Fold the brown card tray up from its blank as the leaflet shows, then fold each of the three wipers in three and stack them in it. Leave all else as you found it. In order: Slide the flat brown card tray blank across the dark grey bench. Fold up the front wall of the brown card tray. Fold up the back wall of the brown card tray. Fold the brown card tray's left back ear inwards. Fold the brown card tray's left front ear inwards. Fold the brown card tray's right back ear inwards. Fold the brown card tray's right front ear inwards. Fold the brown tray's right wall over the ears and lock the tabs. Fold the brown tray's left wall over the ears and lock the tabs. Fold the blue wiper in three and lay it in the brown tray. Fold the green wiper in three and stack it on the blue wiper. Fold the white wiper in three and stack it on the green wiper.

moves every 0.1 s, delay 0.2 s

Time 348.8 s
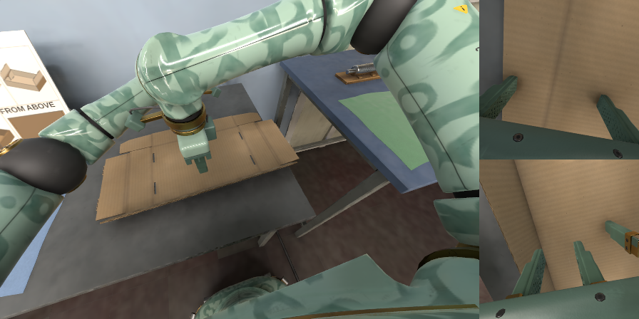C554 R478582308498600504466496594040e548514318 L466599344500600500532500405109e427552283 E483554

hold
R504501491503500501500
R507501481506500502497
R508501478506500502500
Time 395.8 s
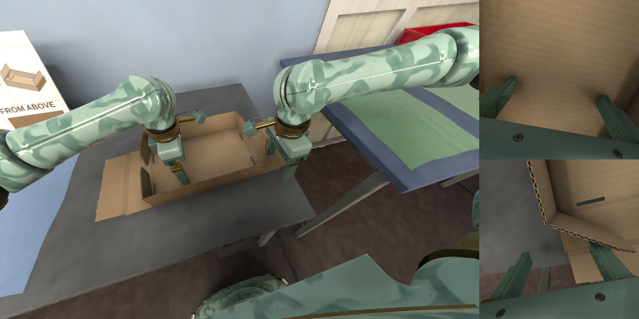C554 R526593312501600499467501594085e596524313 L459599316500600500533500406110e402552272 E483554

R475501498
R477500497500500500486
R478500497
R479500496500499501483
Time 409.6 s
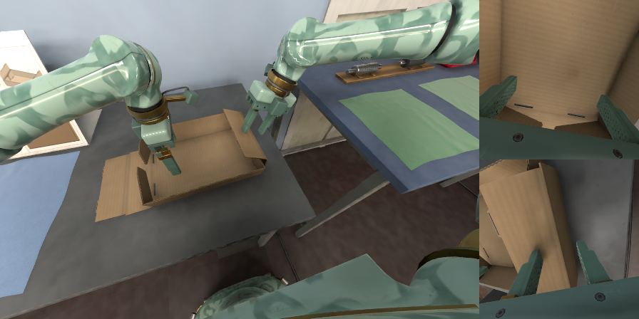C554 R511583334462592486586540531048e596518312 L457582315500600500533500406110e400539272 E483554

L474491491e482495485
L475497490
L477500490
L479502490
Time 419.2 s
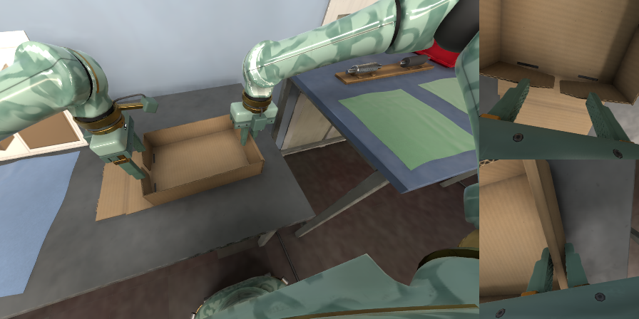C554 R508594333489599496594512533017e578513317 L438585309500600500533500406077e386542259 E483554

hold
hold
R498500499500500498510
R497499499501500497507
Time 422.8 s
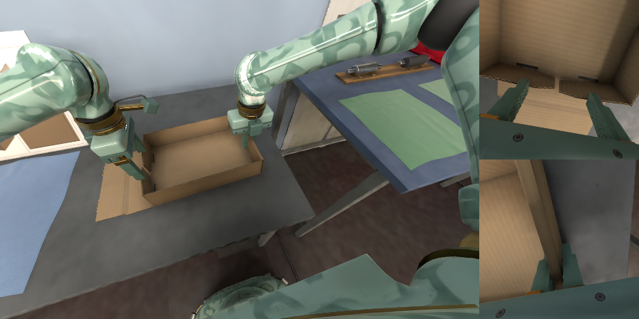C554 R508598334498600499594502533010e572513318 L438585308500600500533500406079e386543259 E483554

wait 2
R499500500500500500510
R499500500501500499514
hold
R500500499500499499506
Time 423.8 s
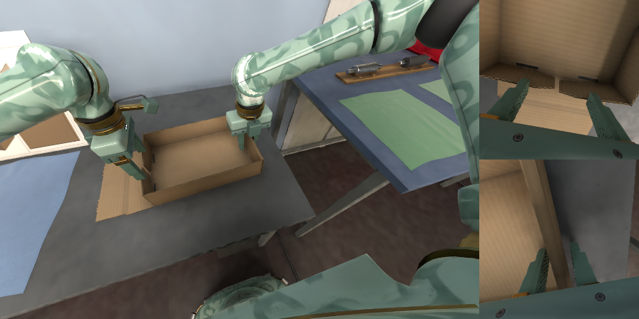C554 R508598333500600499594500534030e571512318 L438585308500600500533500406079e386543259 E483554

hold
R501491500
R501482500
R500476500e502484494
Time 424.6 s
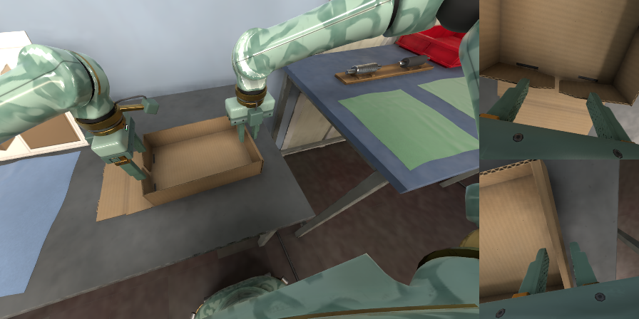C554 R508586333500600499594500533030e573505315 L438585308500600500533500406079e386543260 E483554

R500491500
R500496500
hold
R500500500
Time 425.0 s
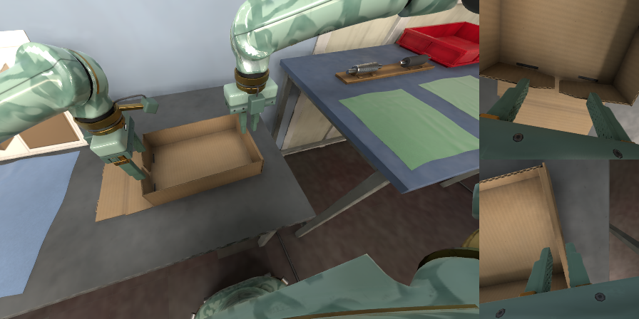C554 R508580333500600500594500533020e573502314 L438585308500600500533500406079e386543259 E483554

R500500500500500500480
hold
hold
hold
hold
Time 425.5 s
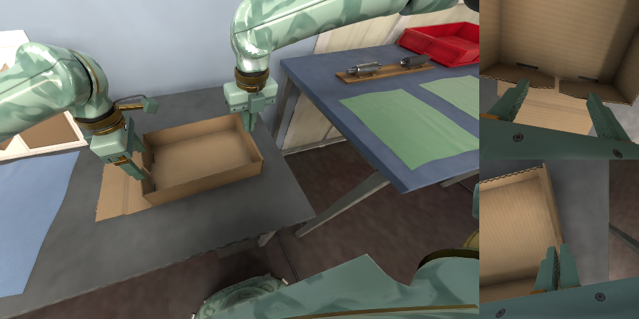C554 R508579333500600500594500533000e573502314 L438585308500600500533500406079e386543259 E483554

R500501500
R500502500
hold
hold
hold
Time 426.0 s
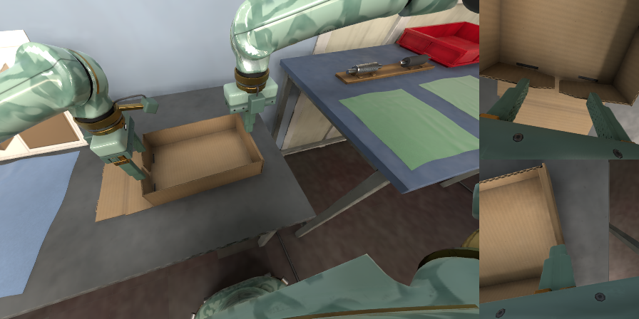C554 R508580333501600500594500533000e573502314 L438585308500600500533500406079e386543259 E483554

hold
hold
R500499500
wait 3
R500504500
R500508499
R500509499
R500507500
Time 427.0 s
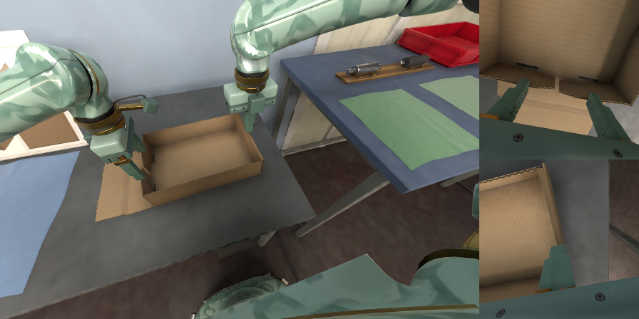C554 R508581333500600500594500533000e573503314 L438585308500600500533500406079e386543259 E483554

R500506500
R500506500
R500508500
R500510500
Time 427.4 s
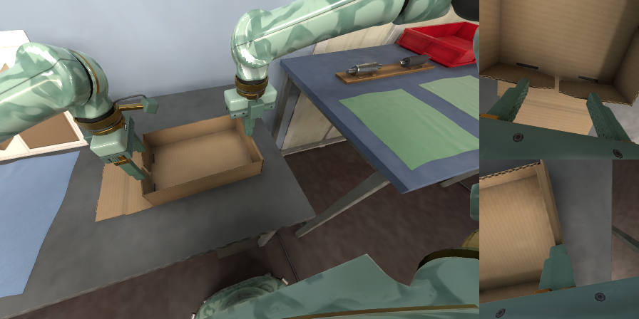C554 R508583333500600500594500533000e573504315 L438585309500600500533500406079e386543260 E483554

hold
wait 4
R500504500
R499498500
R497493499500502500500
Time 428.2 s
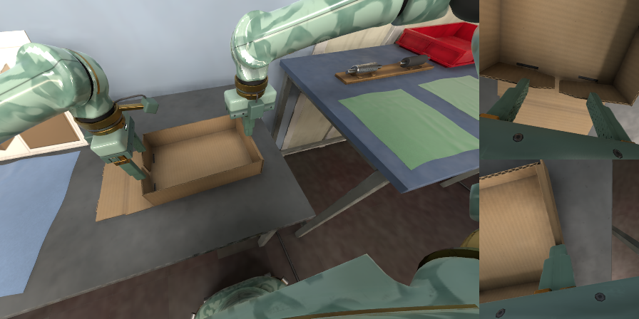C554 R508583334500600500594500533000e573504315 L438585309500600500533500406079e386543260 E483554

R494490498500504501500
R490493497500507501500
R487498496500509500500
R486500494500510500500
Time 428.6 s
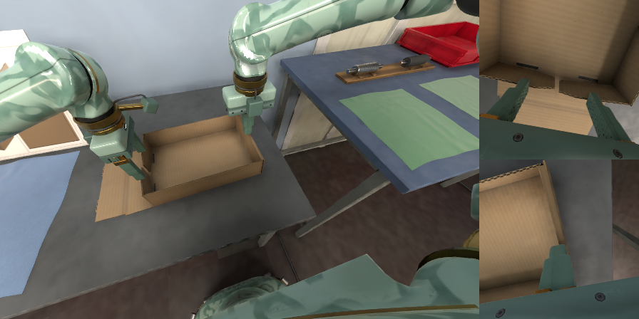C554 R506581333500600500596500529000e571502314 L438585308500600500533500406079e386543259 E483554

R485500494500510500500e489502502
R484501494500511500500
R483503494500511500500
R482507493500511500500
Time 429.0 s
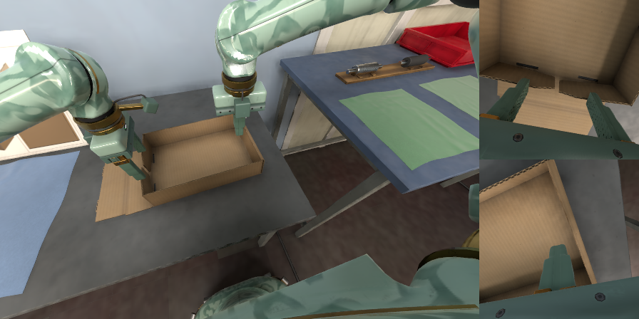C554 R500580330500600500599500514000e565501314 L438585308500600500533500406079e386543259 E483554

R481513493500511500500
R480516493500511500500
R481515493500511500500
R482513493500510501500e483509503
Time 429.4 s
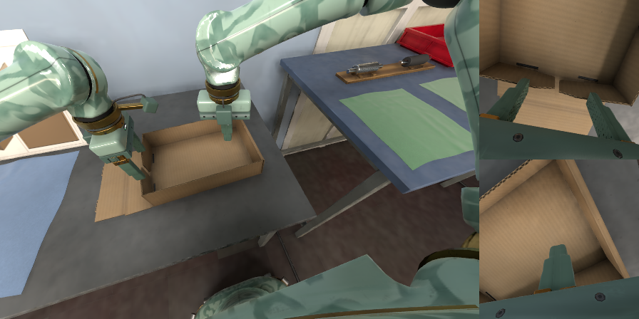C554 R492584327501600500600499496000e555502314 L438585308500600500533500406079e386543259 E483554

R483513494500509501500e486513504
R486514495500507501500e487514504
R491516497500505500500
R496515498
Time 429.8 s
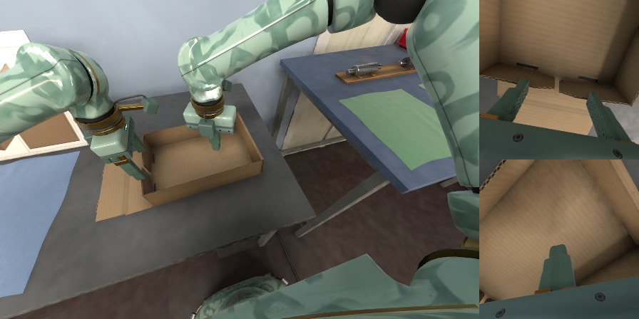C554 R484591325500600500598500481000e548507316 L438585308500600500533500406079e386543259 E483554

R499514499
R500508500
hold
hold
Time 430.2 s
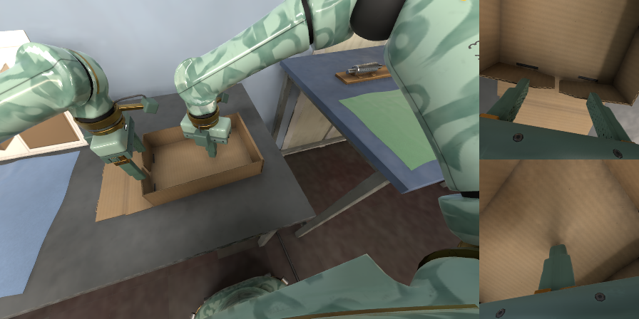C554 R482597324501600500598499478000e546510316 L438585308500600500533500406079e386543259 E483554

R503495501500498500510
R506491502500495500509
R507488503500493500500
R508486503500493500504
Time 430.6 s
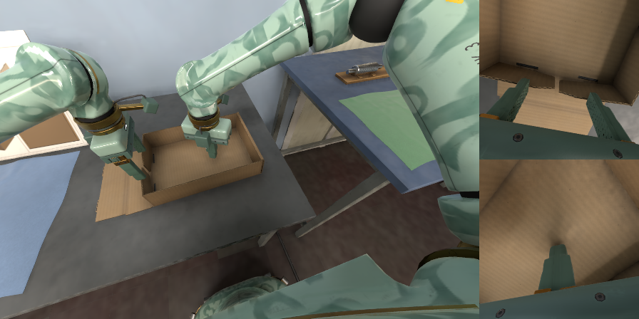C554 R483596324500600500598500481009e547509316 L438585308500600500533500406079e387543259 E483554

R510485503500492500500
R511484504500491500506
R511482504500491500500
R511482504500490500505
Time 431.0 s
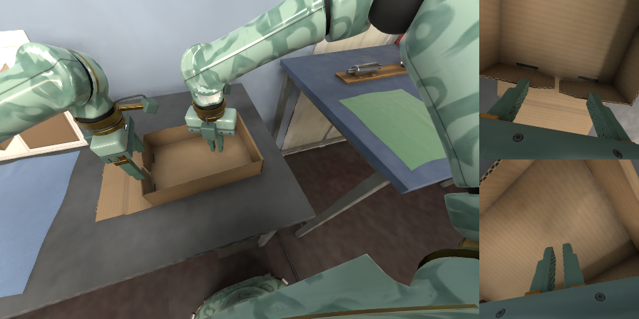C554 R487590326500600500600500493018e553507316 L438585308500600500533500406079e386543259 E483554

R513485505500490499500
R515489506500490498504
R517492506500489498500
R518495506500489497504
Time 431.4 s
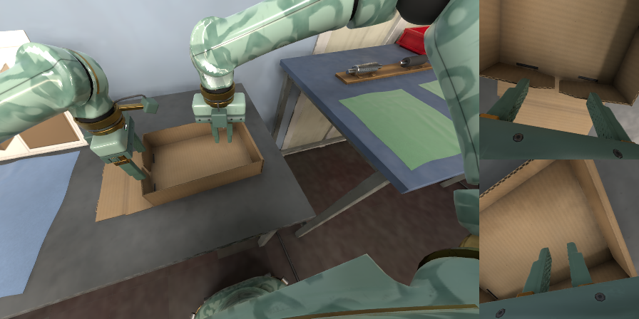C554 R493583328500600500600500508027e560505316 L438585308500600500533500406079e386543259 E483554

R518496507500489497500
R518496507501490497503
R519498506501491498500
R518502506500493498500
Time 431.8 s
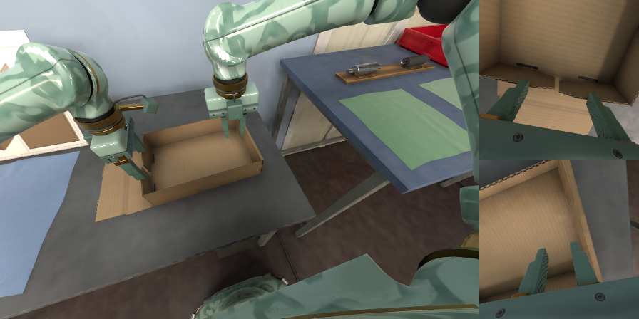C554 R501580331504600501597496525034e567505316 L438585308500600500533500406079e387543259 E483554

R513511505500496499500
R508519503
R504522501
R501522500
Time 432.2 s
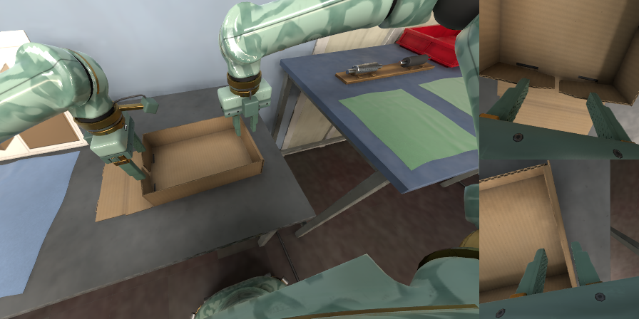C554 R507583333506600502594494533034e571508317 L438585308500600500533500406079e386543259 E483554

R500521500
R500520500
R500517500
R500513500
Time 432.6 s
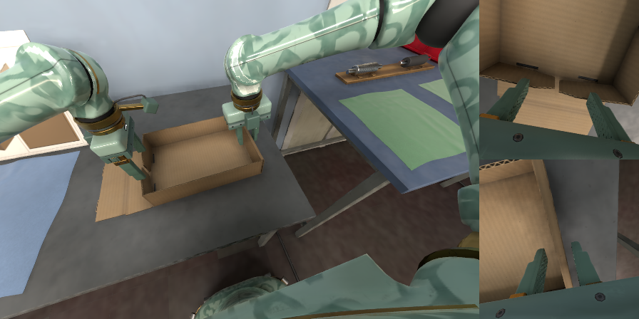C554 R508593333506600502594494533034e571514319 L438585308500600500533500406079e386543259 E483554

R501507500
R500502500
hold
hold
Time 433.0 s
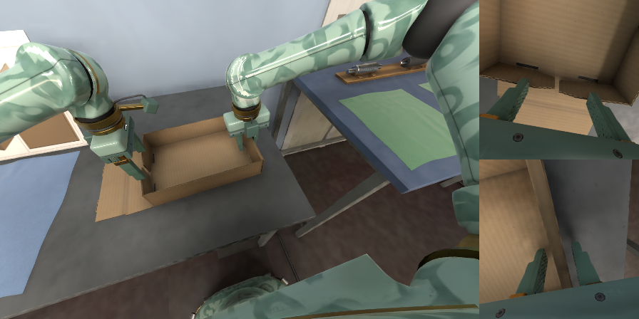C554 R508598333506600502594494533034e570516319 L438585308500600500533500406079e386543259 E483554

R500500500500500500494
hold
R500500500500500500494
hold
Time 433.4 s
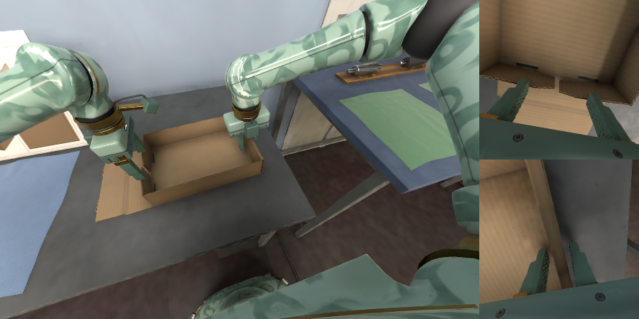C554 R508598333506600502594494533028e570516319 L438585308500600500533500406079e386543259 E483554

R500499500500500500494
hold
R500500500500500500494
hold
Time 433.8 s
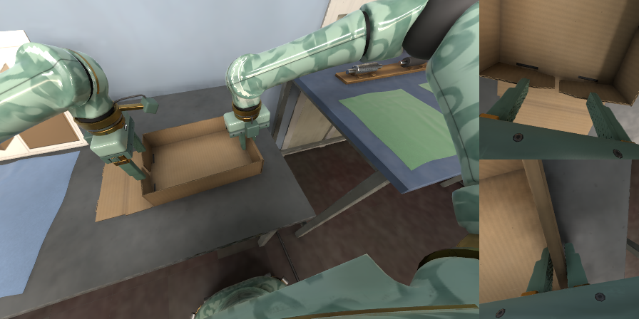C554 R508598333506600502594494533017e570516319 L438585308500600500533500406079e386543259 E483554

R500500499500500499495
hold
hold
hold
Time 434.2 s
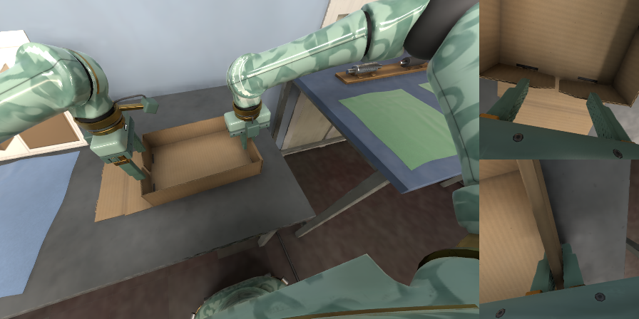C554 R508598333505600501594495533011e571516319 L438585308500600500533500406079e386543259 E483554

R499500500500500499497
R499500500500500499497
R499501499500500498497
R500501499501500498497
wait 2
R500502500
hold
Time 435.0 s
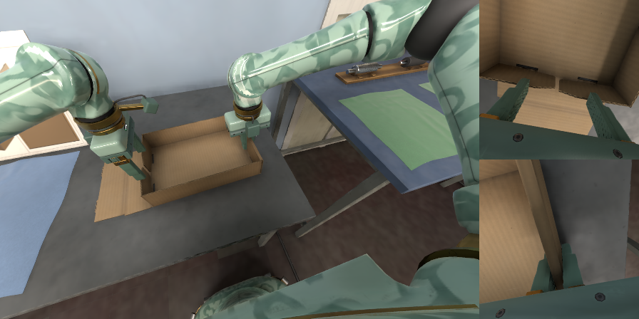C554 R508598333504600501594496533010e571516319 L438585308500600500533500406079e386543259 E483554

R500502500
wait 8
R500503500
R500504500
R500505500
R500506500
R500507500
R500508500
R500509500
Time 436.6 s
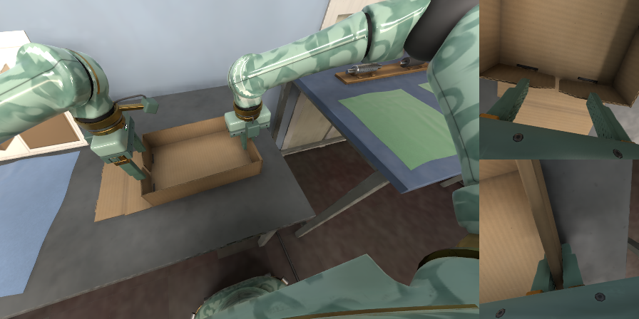C554 R508598334504600501594496533010e571517320 L438585309500600500533500406079e386543260 E483554

R500510500
R500511500
R500511500
hold
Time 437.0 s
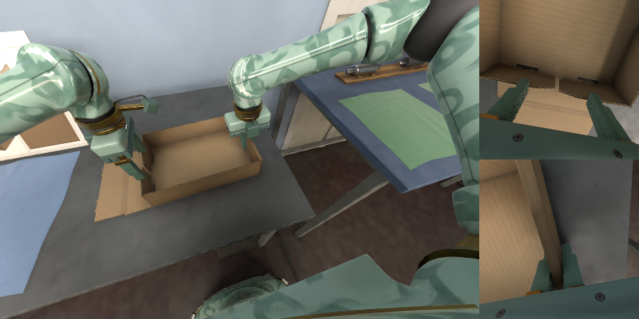C554 R508599334503600502594496533011e571517320 L438585309500600500533500406079e386543260 E483554

R500510499
hold
hold
R500509499
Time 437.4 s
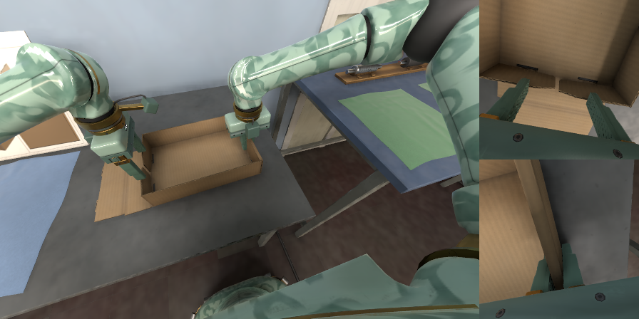C554 R508599334503600502594496533010e571517320 L438585309500600500533500406079e386543260 E483554

hold
R500508499500499497512
R500507499
R500505499500500497500
R500502500
